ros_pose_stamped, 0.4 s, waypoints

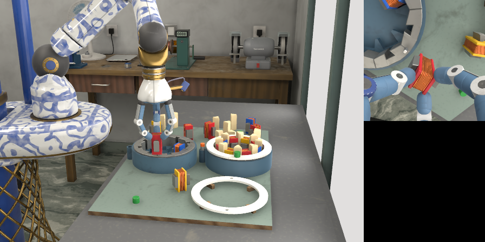R 388 -271 141, 1 -1 -100, -3 -100 1, 25, tips 0 -20 146, 18 10 147, -18 10 146. Base. Camera 421 -1359 528, 3 95 -31, 100 -4 -1
pose: {position: {x: 0.3883, y: -0.2710, z: 0.1406}, orientation: {x: 1.000, y: -0.013, z: 0.005, w: 0.003}}
gripper: {position: 0.0251}
thumb: {thumb_x: 0.0000, thumb_y: -0.0199, thumb_z: 0.1464}
index: {index_x: 0.0182, index_y: 0.0104, index_z: 0.1466}
middle: {middle_x: -0.0181, middle_y: 0.0102, middle_z: 0.1463}
base: {forward: 0.0000, left: 0.0000, turn_left: 0.000}

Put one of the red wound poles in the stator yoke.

pose: {position: {x: 0.4138, y: -0.2185, z: 0.1475}, orientation: {x: 0.997, y: 0.077, z: 0.003, w: 0.001}}
gripper: {position: 0.0104}
thumb: {thumb_x: 0.0000, thumb_y: -0.0070, thumb_z: 0.1408}
index: {index_x: 0.0012, index_y: 0.0005, index_z: 0.1377}
middle: {middle_x: -0.0014, middle_y: 0.0012, middle_z: 0.1375}
base: {forward: 0.0001, left: 0.0000, turn_left: 0.000}
